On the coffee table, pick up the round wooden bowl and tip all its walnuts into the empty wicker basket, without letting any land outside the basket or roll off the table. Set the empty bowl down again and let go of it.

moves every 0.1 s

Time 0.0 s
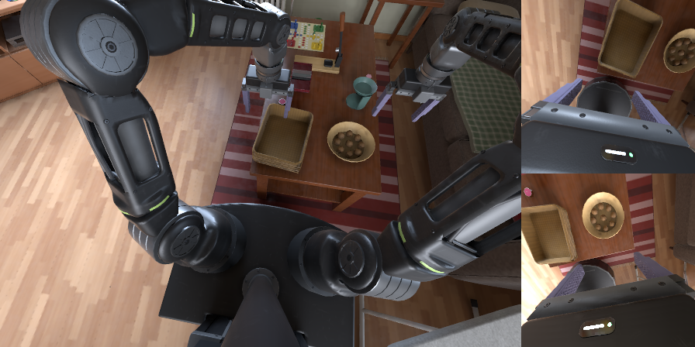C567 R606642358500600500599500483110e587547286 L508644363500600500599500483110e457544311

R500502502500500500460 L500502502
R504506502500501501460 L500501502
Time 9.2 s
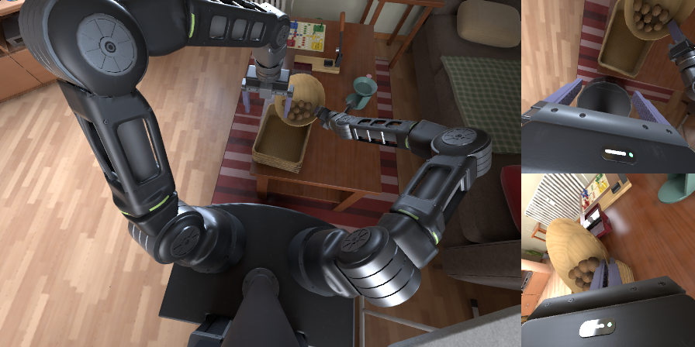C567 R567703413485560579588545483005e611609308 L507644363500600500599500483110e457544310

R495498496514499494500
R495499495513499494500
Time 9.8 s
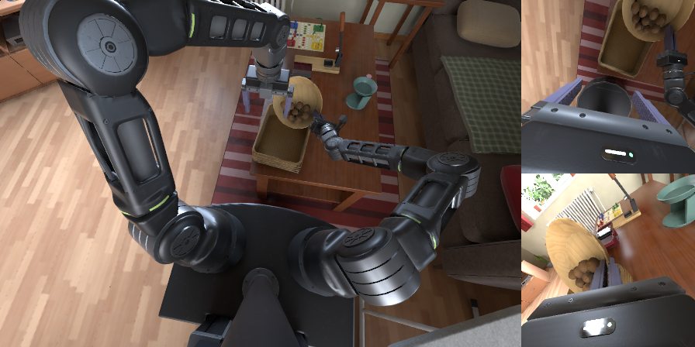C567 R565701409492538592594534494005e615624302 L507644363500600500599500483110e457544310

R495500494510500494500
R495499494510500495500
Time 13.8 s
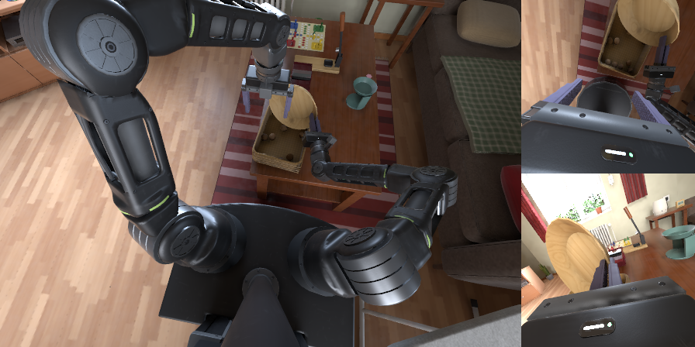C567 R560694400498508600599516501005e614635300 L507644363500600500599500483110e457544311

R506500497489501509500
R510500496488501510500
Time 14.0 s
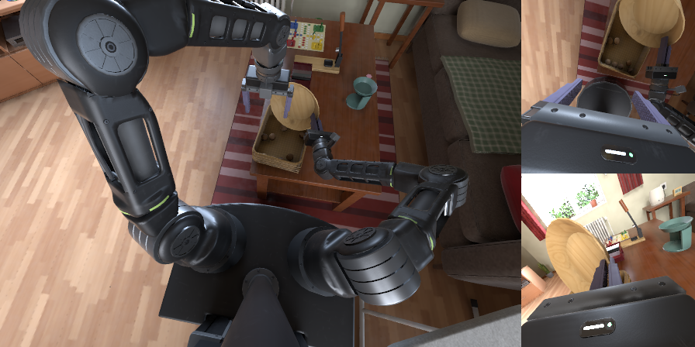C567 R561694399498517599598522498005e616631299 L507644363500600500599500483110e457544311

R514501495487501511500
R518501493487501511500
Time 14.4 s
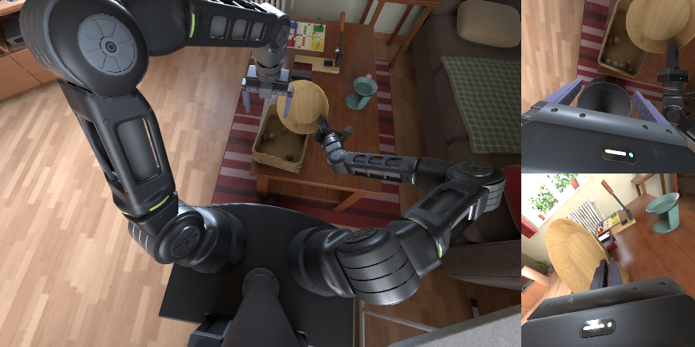C567 R569694395496537593593536489005e622617294 L507644363500600500599500483110e457544311

R526503491487502511500e514464475
R529504490487502511500e511465475
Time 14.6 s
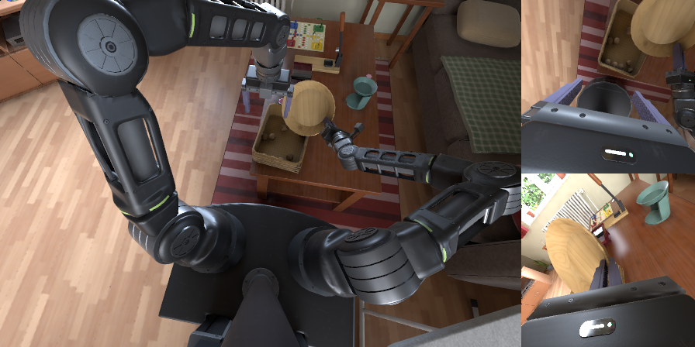C567 R575694393494547588589542484005e624610290 L507644363500600500599500483110e457544311

R530505490486501510500e508463476
R532506489486501510500e506465476
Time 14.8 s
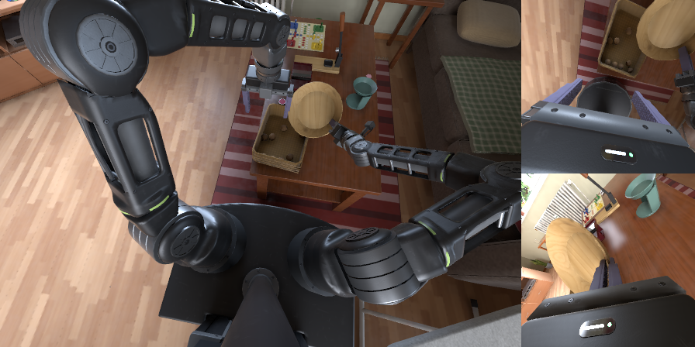C567 R581695390490556582586547478005e625602287 L507644363500600500599500483110e457544311

R533507489486502511500e504468477
R535508489486503511500e502472480
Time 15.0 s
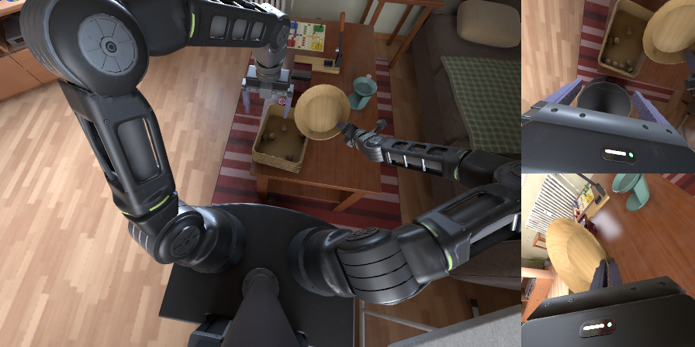C567 R589696387486564576581551472005e625596285 L507644363500600500599500483110e457544311

R534509489486502510500e500475484
R534510490487502510500
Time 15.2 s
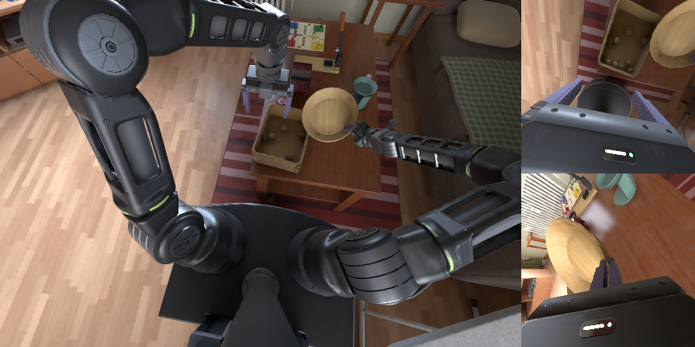C567 R596698384482571569577553465005e624592284 L507644363500600500599500483110e457544311

R534511490487502511500
R532513490486502511500
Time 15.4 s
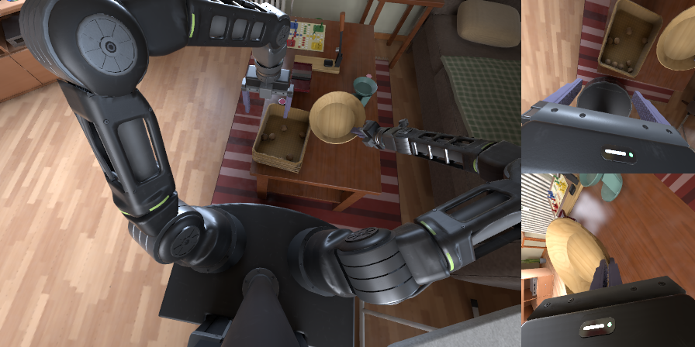C567 R604700382477576561572556458005e624590285 L507644363500600500599500483110e457544311

R532514491486502510500
R533517492486502510500
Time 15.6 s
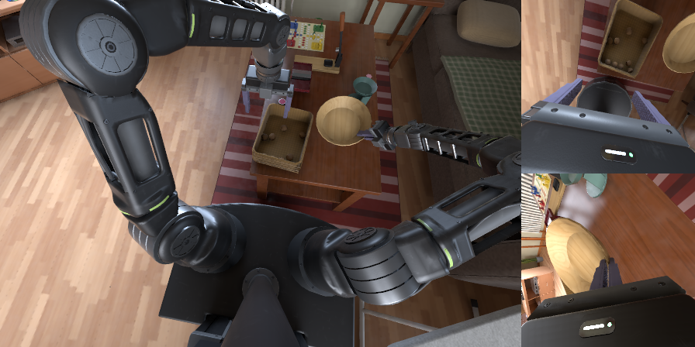C567 R611703379472580553567556451005e622591288 L507644363500600500599500483110e457544311

R535522491487503510500
R534530491490502508500
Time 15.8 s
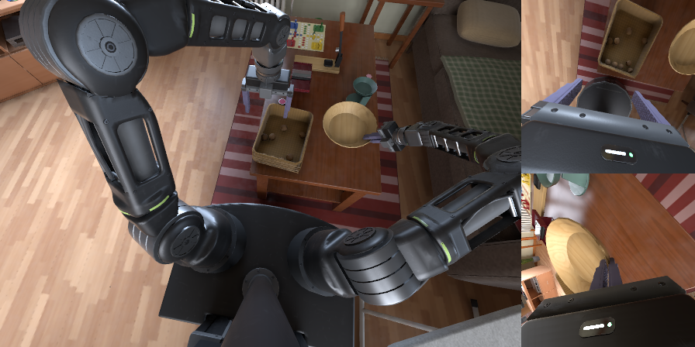C567 R619707377466583544562555444005e622596292 L507644363500600500599500483110e457544311

R531537492493501506500
R523542496
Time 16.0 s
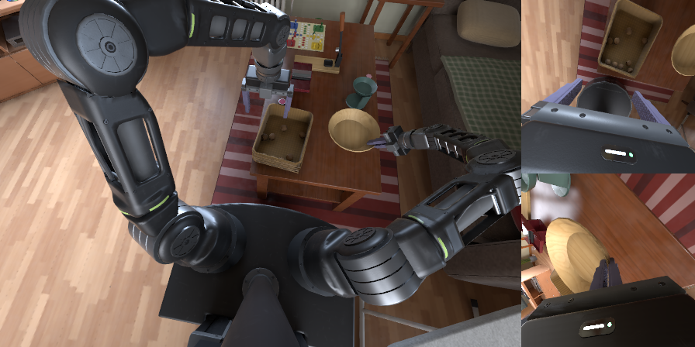C567 R625715374462584539559554440005e622606294 L507644363500600500599500483110e457544311

R514543499
R507537502501501500500
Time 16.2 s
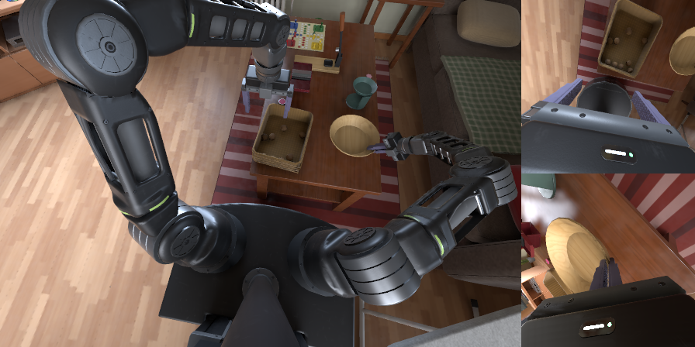C567 R628725373462584538559554440005e621615295 L507644363500600500599500483110e456544310

R503529503
R502522503
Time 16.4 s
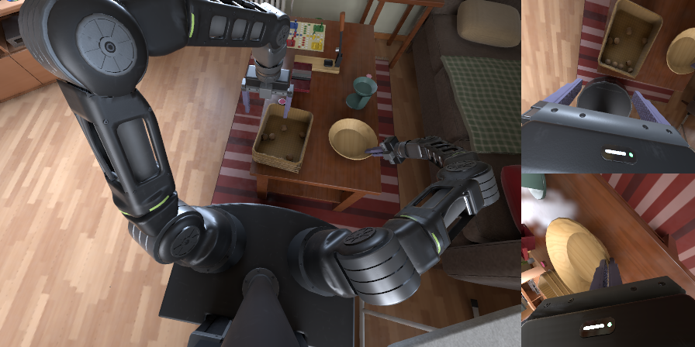C567 R628731373462584539558554440005e620622296 L507644363500600500599500483110e456544310

R502517503
R502513503
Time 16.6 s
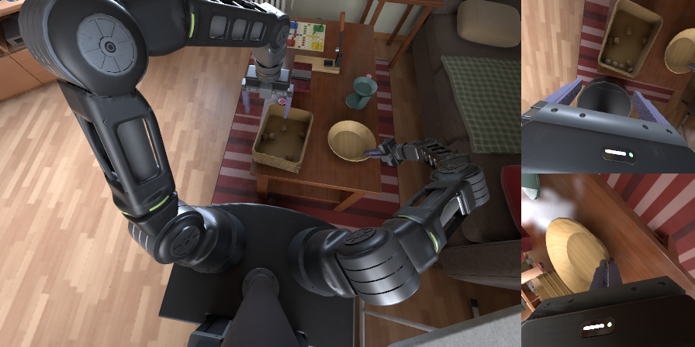C567 R628735373462584539558554440005e619625297 L507644363500600500599500483110e456544310

R502510503
R502507502
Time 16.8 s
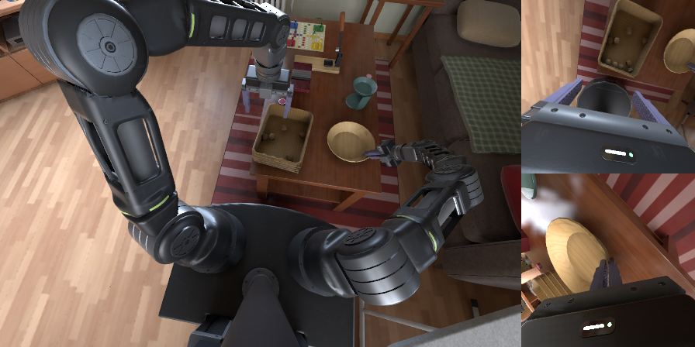C567 R629736374462584539559554440005e618627297 L507644363500600500599500483110e457544311

hold
hold
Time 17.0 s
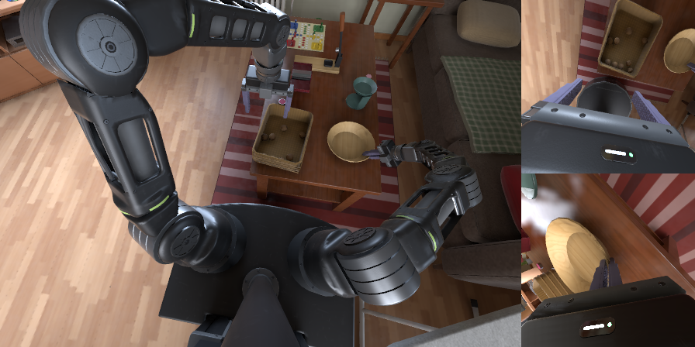C567 R629736374462584539558555440005e618628297 L507644363500600500599500483110e457544311

R502505502499500499525
hold
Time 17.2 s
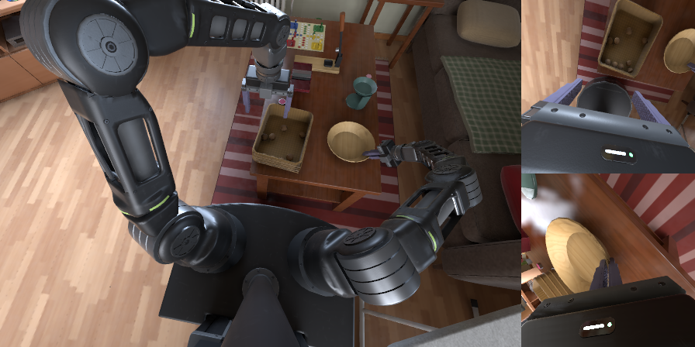C567 R629736374462584539559554440005e618627297 L507644363500600500599500483110e457544311

hold
hold
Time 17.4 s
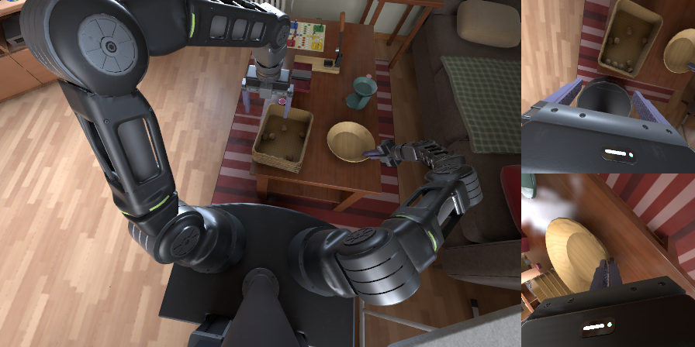C567 R629736374462584538559554440005e618627298 L507644363500600500599500483110e457544311

hold
hold
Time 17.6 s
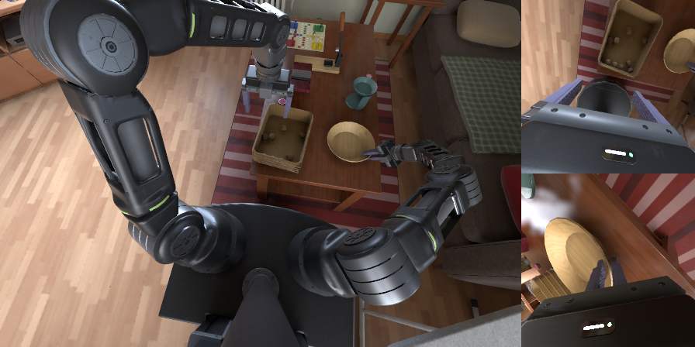C567 R629737373462584538559554440020e618628297 L507644363500600500599500483110e457544311

hold
hold
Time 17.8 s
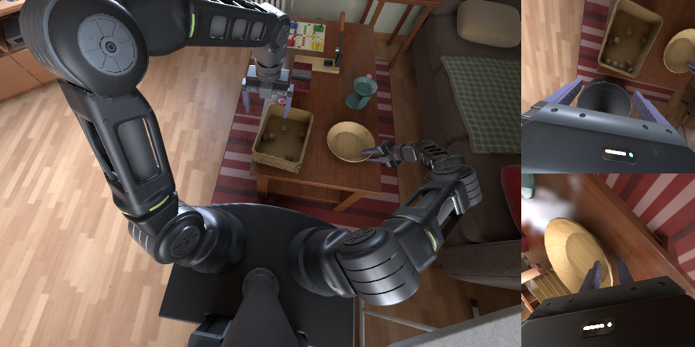C567 R629737373462584538559554440030e618628297 L507644363500600500599500483110e457544311

R503499501
R506493499
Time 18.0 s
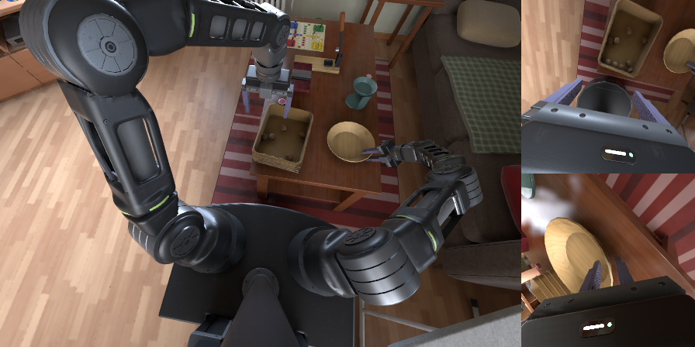C567 R629736373462584539559554440030e618627297 L507644363500600500599500483110e457544311

R509485495
R511477491
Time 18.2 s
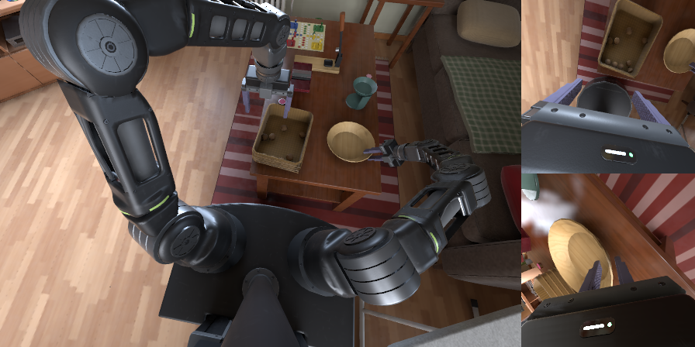C567 R630733372463584539559554440030e620623296 L507644363500600500599500483110e457544311

R512470489
R512465489
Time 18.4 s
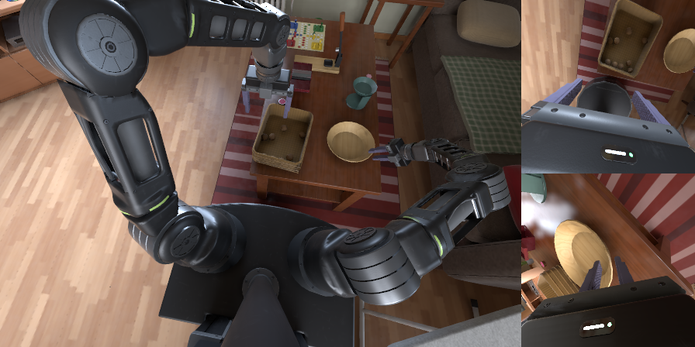C567 R633726369463584539559554440030e623616293 L507644363500600500599500483110e457544311

R512463490
R511462492
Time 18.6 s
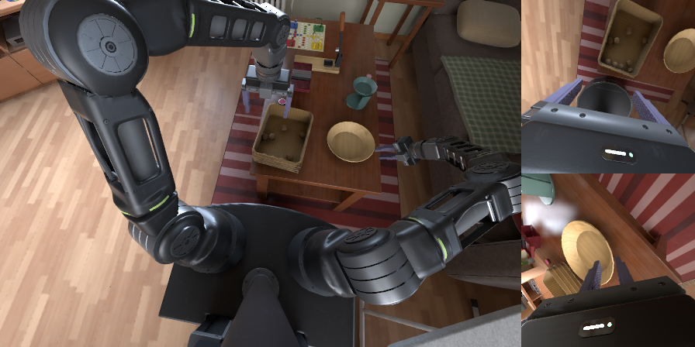C567 R636717366463584539559554440030e624608290 L507644363500600500599500483110e457544311

R509466494
R507472495
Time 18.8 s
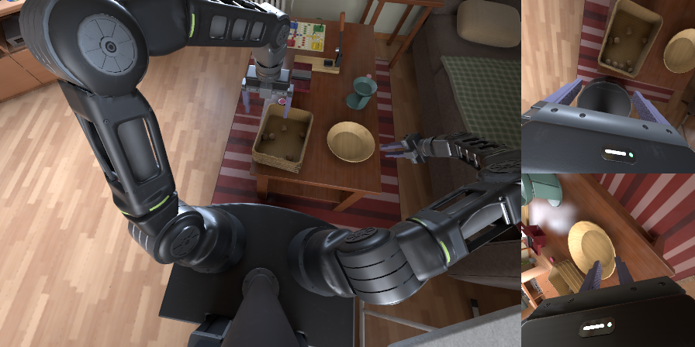C567 R637709364463584539559554440030e625601288 L507644363500600500599500483110e457544311

R504482498
R502493500
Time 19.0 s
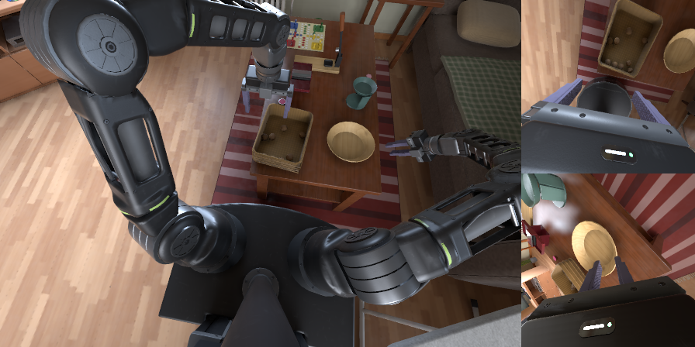C567 R638704363463584539559554440030e625598287 L507644363500600500599500483110e457544311

hold
hold
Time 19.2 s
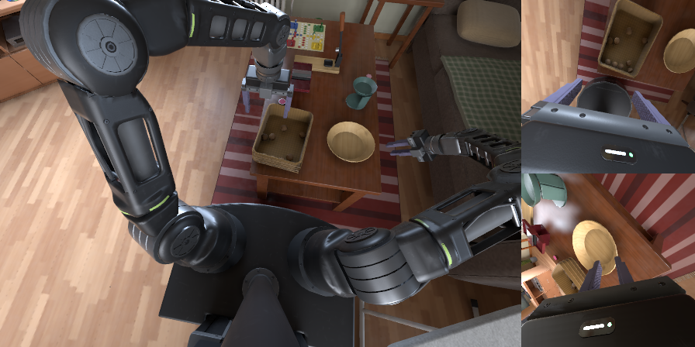C567 R638703363463584539559554440030e625597286 L507644363500600500599500483110e457544311

hold
hold
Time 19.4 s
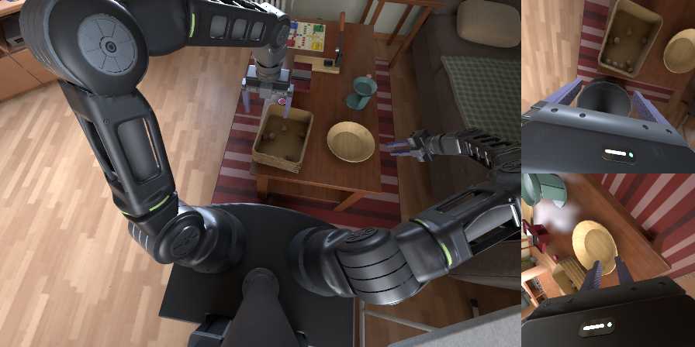C567 R638703363462584538559554440030e625597286 L507644363500600500599500483110e457544311

hold
hold
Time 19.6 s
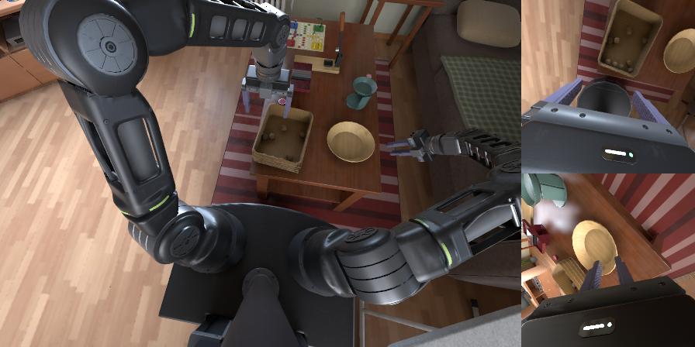C567 R638703363462584538559554440030e625597286 L507644363500600500599500483110e457544311

hold
hold
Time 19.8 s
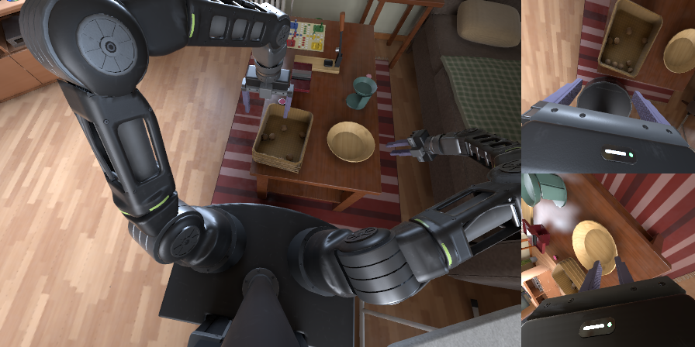C567 R638703363462584538559554440030e625597286 L507644363500600500599500483110e457544311

hold
hold
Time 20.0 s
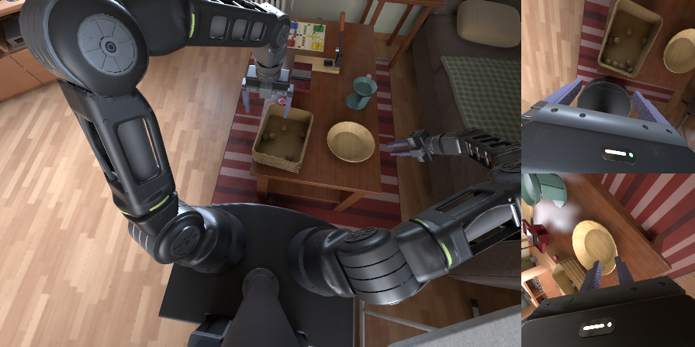C567 R638703363462584538559554440030e625598286 L507644363500600500599500483110e457544311

done
